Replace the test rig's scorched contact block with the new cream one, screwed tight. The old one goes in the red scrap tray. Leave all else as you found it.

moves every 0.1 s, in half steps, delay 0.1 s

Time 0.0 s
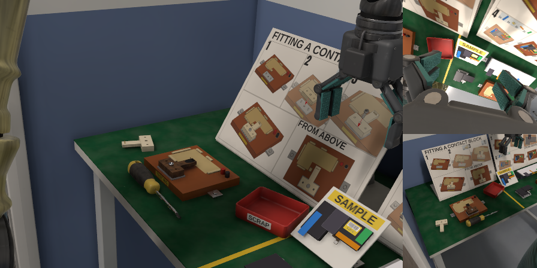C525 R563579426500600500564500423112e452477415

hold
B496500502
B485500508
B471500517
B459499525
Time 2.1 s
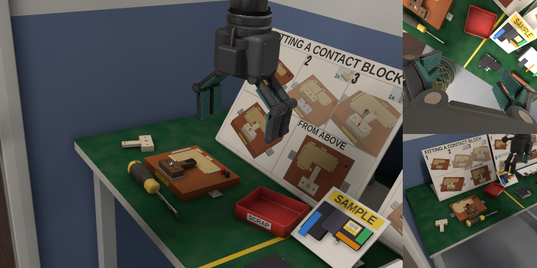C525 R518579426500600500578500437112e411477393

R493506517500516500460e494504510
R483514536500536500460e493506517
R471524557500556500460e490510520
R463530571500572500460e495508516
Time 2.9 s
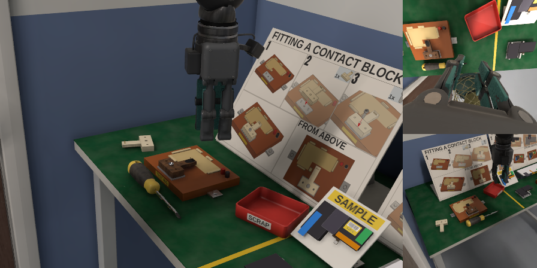C525 R507588448500600499512499401034e410480398

R460532579503580499500e512508512
R460534579502582501500e514510515
R463536578502582501500e518512517
R466536573502576501500e520512517
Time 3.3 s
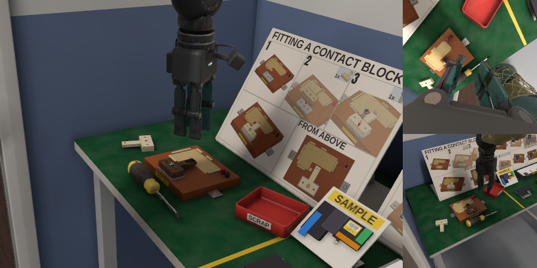C525 R499596465500600500453500412034e412482402

R473542554500556500500e531510511
R481546535501534498500e537506504
R493540517503516499500e534502497
R498528503e529500494
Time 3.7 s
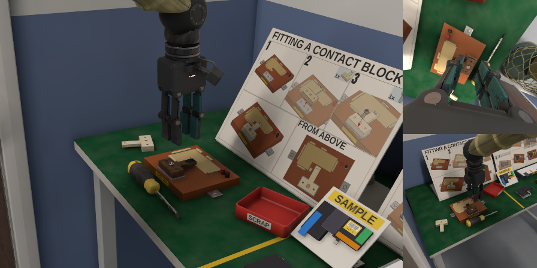C525 R494605476500600499425500434034e417484405

R498512499e517500494
hold
R500498500500500500500
hold
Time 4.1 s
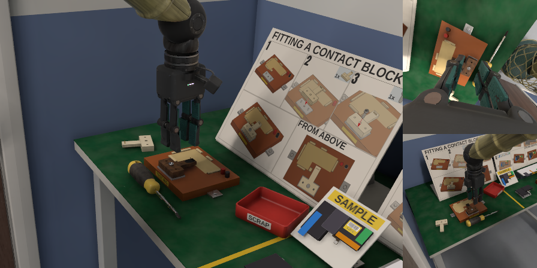C525 R493608476500600500424500435034e421485405

hold
hold
hold
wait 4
R497508501500500500488
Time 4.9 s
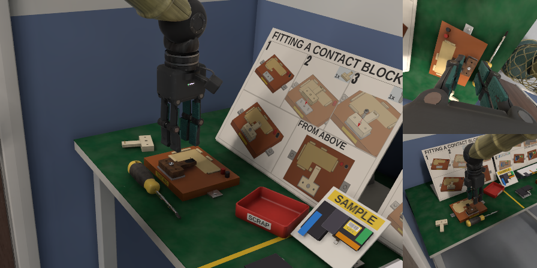C525 R494608476500600500424500435034e421485405

R496518502
R493532503
R493542503
R492546502
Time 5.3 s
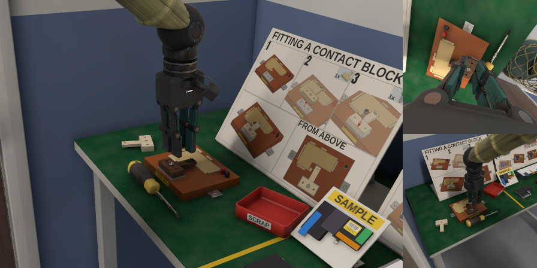C525 R493612476500600500424500435022e422486406

R493544503
R495532501
R497522501
R500514500
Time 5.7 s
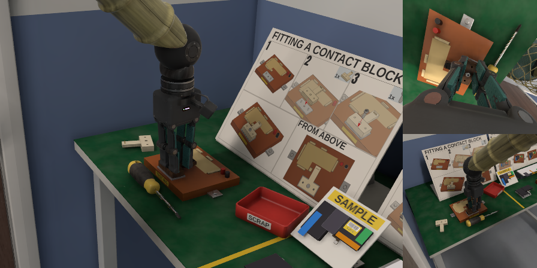C525 R492621477500600500424500435022e424488410

R500510500
R500510500500500500478
hold
hold
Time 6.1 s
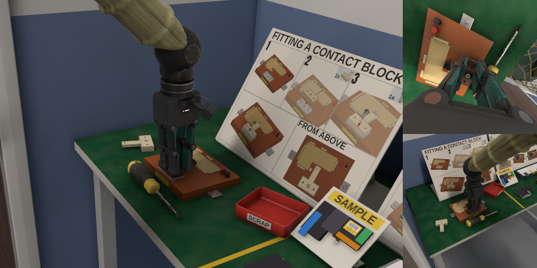C525 R491621477500600500424500435018e424489411

hold
hold
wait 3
R502508504500464500500
R506506510498424499500
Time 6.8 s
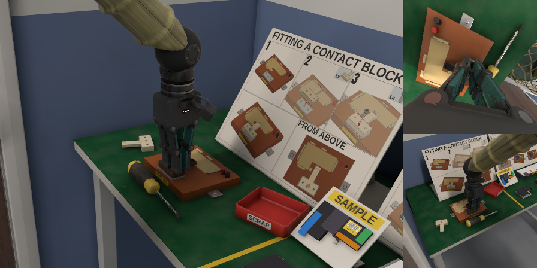C525 R492621477500600500426500433009e426489409

R505506512500400500500
R503506514500388500500e591498452
R501508514500382500500
R498508515500380500500
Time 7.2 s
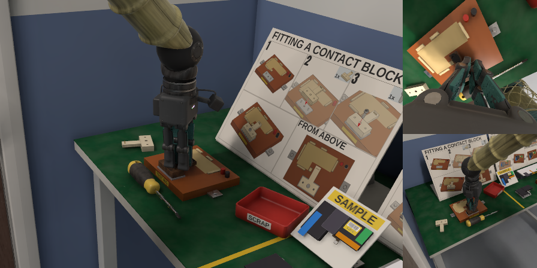C525 R493621479501600499481500402009e438488403

R495508513499382502500
R491508511499382502500
R488508509501380503500e591526452
R487508506501380503500e593532453
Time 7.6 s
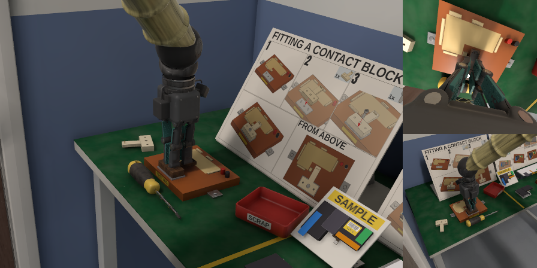C525 R492621483501600499564499423009e456490394

R485508502501382503500e589534455
R484510500501382503500e584538457
R486510496501382503500e580542459
R485510494499382502500e579546461
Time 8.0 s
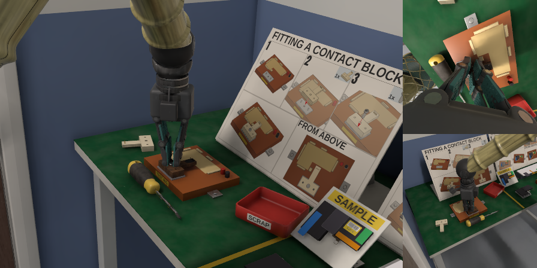C525 R489621484501600500600499500009e473497385

R487510490499382502500
R489510487498380503500
R493510484498380503500
R496510484498382503500
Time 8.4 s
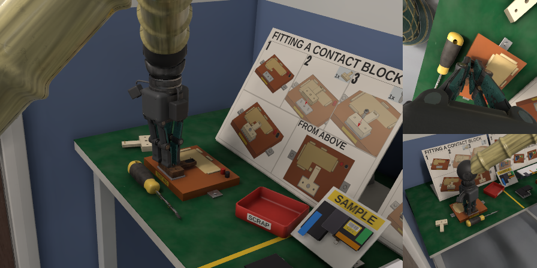C525 R485621482501600500554499584009e490508375

R500510484498384503500e567558465
R502510485498386503500e563560468
R505510484498388503500e555558470
R508512486499388502500e549556473
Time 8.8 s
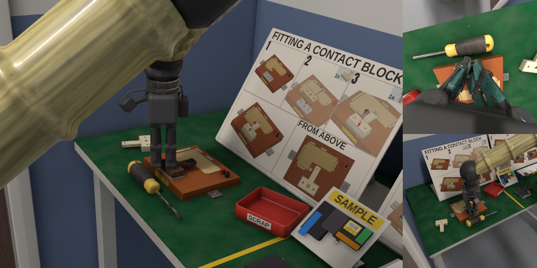C525 R485620479501600500483500598009e500516369

R510512487499388502500e544554477
R512512491496390502500e541552482
R513512494497396501500e535548488
R512512495497404501510e528544491
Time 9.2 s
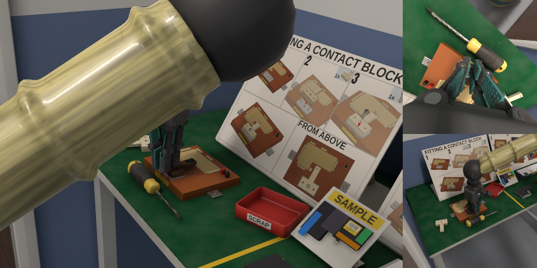C525 R487620477501600501416500554009e508526364

R508512498497432501507
R504512500497468501500
hold
hold
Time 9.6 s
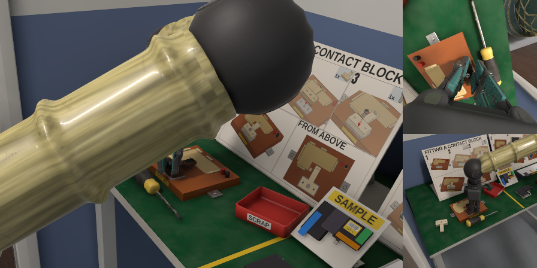C525 R488620476500600500400500508016e512531362

hold
R497506501500538500500
R492500502500576500500
R489500507500594500500e475464515
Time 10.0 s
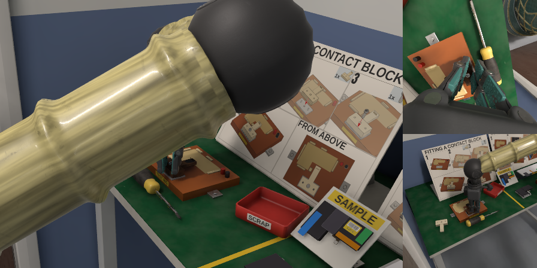C525 R488620476500600501403500526017e510528363

R488500509500602500500e473464519
R492500509500608500500e466456522
R491498511500612500500e461454523
R495498513500612500500
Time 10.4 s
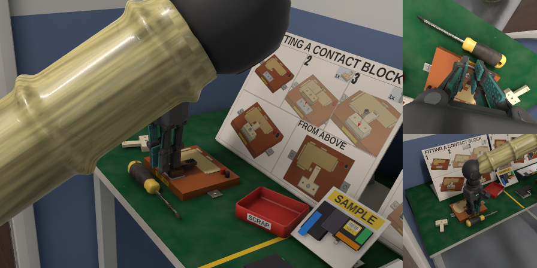C525 R486620478500600500449500586016e503519367

R498500515500612500500
R501500514500612500500e449452530
R503500514501616498500e447454531
R507500511501618498500e444454532
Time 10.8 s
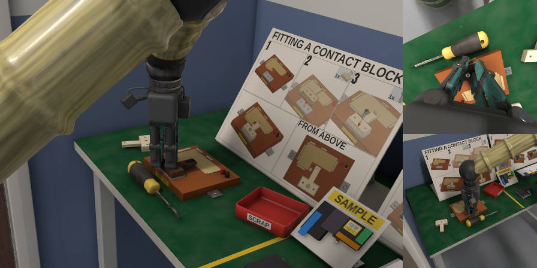C525 R485620481500600500531500595016e492509374

R510500511500616500500e440454534
R510500511500616500500e436456537
R512500507500618500500e432458536
R514500504501618498500e430460535
